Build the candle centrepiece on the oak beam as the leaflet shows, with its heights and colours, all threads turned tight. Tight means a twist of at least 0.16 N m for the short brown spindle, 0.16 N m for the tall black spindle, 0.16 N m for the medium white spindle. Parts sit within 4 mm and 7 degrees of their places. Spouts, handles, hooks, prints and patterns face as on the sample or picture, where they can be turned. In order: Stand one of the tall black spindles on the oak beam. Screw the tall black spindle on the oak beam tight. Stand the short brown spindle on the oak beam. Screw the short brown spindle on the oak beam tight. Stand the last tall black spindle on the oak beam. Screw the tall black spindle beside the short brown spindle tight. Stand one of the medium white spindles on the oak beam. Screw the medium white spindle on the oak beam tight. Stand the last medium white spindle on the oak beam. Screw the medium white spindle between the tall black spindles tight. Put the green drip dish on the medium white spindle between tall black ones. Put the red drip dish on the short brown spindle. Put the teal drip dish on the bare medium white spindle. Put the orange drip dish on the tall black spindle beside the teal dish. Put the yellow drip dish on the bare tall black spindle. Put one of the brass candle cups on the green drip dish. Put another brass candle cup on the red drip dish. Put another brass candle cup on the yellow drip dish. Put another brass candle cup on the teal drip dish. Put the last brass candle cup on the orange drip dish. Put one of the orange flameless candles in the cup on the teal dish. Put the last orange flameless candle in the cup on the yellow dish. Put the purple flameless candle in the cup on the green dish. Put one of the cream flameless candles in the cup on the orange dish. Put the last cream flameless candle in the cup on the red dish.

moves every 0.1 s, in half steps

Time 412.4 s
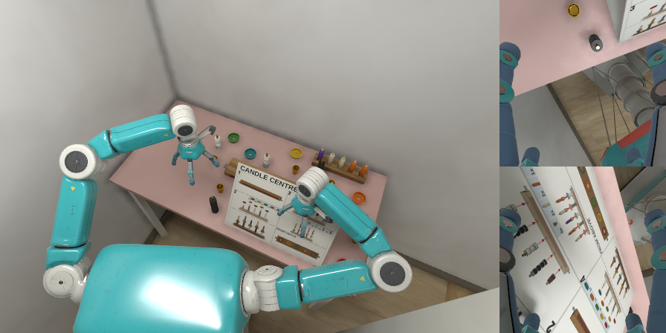C557 R546728355499600500400499504126t500427623i572500623m500572623r428500623e592691300 L457705391500600499600500495126t500573623i573500623m500427623r427500623e390664365

R499498499 L500498497
R499494499 L500492497
R500482497e501490501 L499482499e500494506
R500468497e501478501 L499468499e498484507
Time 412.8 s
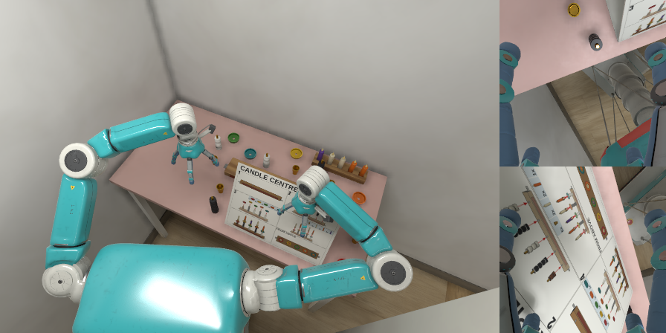C557 R546725354499600500400499505126t500427623i572500623m500572623r428500623e592691301 L456702391500600499600500495126t500573623i573500623m500427623r427500623e390663365

R499458499e501470504 L500458497e500474506
R500450500e503470509 L500448497e504468502
R501446499e503470509 L501446499e504466502
R500448497e501466507 L501450499e503464500
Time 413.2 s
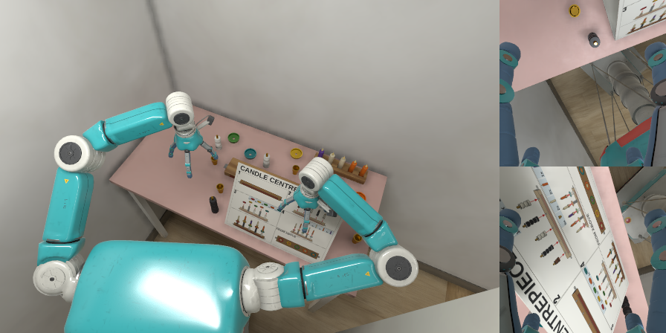C557 R546715354499600500400499504126t500427623i572500623m500572623r428500623e592684302 L457692390500600499600500495126t500573623i573500623m500427623r427500623e391656366

R499454499e500464503 L499456499e501464501
R500460500e501466501 L499460499e499466501
R500462500e501466501 L500460500e500466503
R501458499e501464501 L500458500e501464501
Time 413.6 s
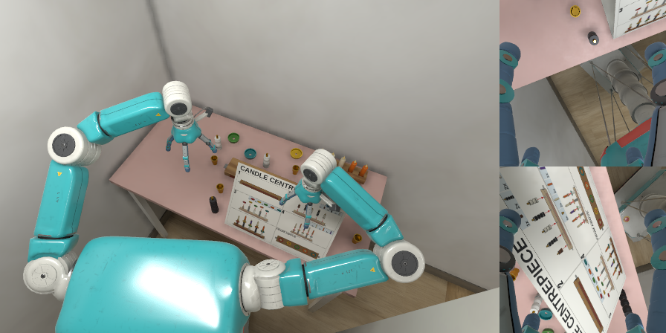C557 R546706355499600500400499505126t500427623i572500623m500572623r428500623e592676303 L457683391500600499600500495126t500573623i573500623m500427623r427500623e391649366

R500454497e500462503 L500454497e501464501
R499456499e500462503 L500456497e501464501
R499456499e500462503 L499456499e501464501
R499460499e501466501 L500460500e500468503
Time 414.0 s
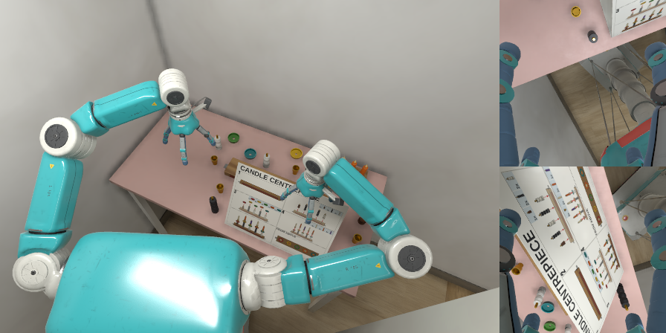C557 R546697355499600500400499505126t500427623i572500623m500572623r428500623e592668304 L456674391500600499600500495126t500573623i573500623m500427623r427500623e391640366

R499466499e501466499 L501466499e500470506
R501476499e502470496 L500476497e498478507
Le497492506
hold
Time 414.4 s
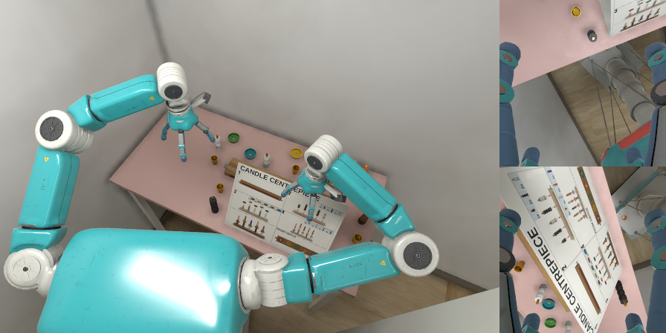C557 R546693354499600500400499505126t500427623i572500623m500572623r428500623e592662303 L456670390500600499600500495126t500573623i573500623m500427623r427500623e391636368

hold
hold
hold
E503501
E521508
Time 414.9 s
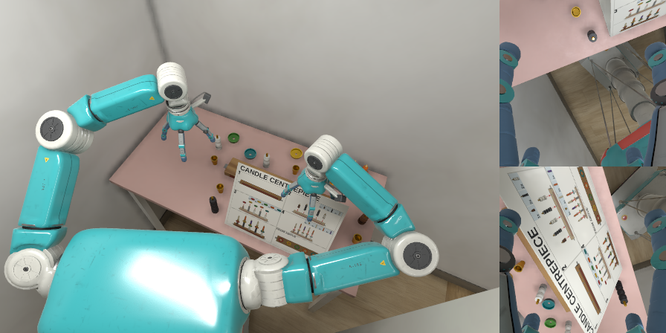C557 R546693355499600500400499505126t500427623i572500623m500572623r428500623e592662303 L456670390500600499600500495126t500573623i573500623m500427623r427500623e391636368

E551520
E581532
E596538
E590535
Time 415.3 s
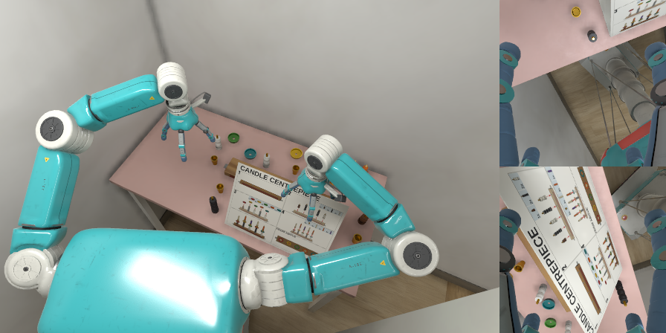C557 R546693355499600500400499505126t500427623i572500623m500572623r428500623e592662303 L456670390500600499600500495126t500573623i573500623m500427623r427500623e391636368

E564525
hold
hold
hold
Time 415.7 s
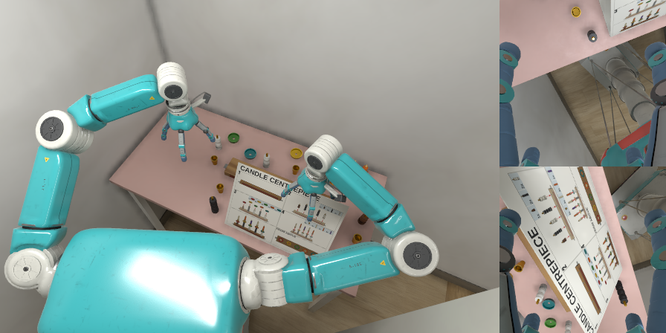C557 R546693355499600500400499505126t500427623i572500623m500572623r428500623e592662303 L456670390500600499600500495126t500573623i573500623m500427623r427500623e391636368

hold
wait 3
E489500
E464500
E430500
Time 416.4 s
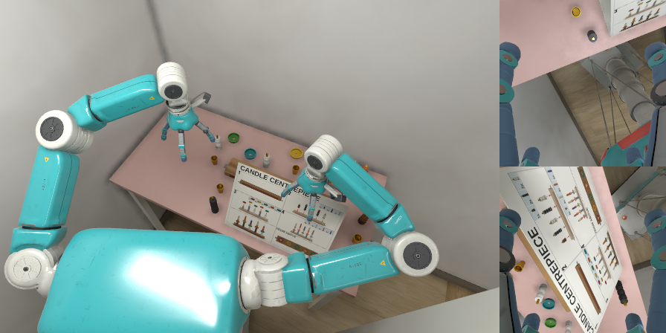C557 R546693355499600500400499505126t500427623i572500623m500572623r428500623e592662303 L456670390500600499600500495126t500573623i573500623m500427623r427500623e391636368

E398500
E377500
E372500
E384500
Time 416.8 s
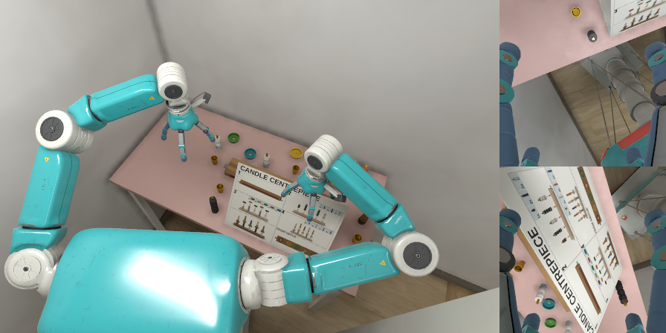C557 R546693355499600500400499505126t500427623i572500623m500572623r428500623e592662303 L456670390500600499600500495126t500573623i573500623m500427623r427500623e391636368

E411500
E447500
hold
hold
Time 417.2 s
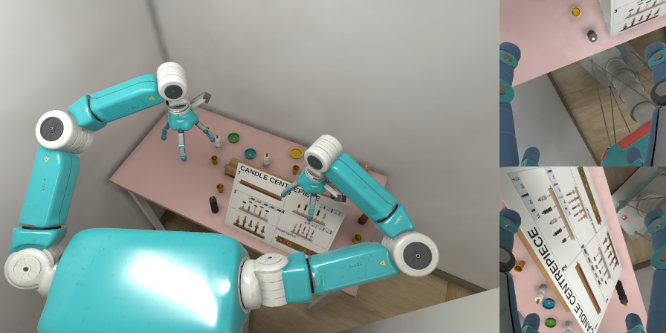C557 R546693355499600500400499505126t500427623i572500623m500572623r428500623e592662303 L456670390500600499600500495126t500573623i573500623m500427623r427500623e391636368

hold
hold
hold
hold
R499490502500508500500e498494504
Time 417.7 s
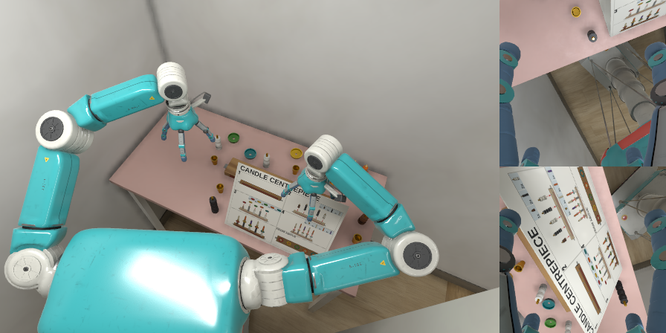C557 R546693355499600500400499505126t500427623i572500623m500572623r428500623e592662303 L456670390500600499600500495126t500573623i573500623m500427623r427500623e391636368

R498484504498518499500e496488507
R500480509497528496500e495490518
R500480513497532496500e494492524
R500480518496534498500e495494527
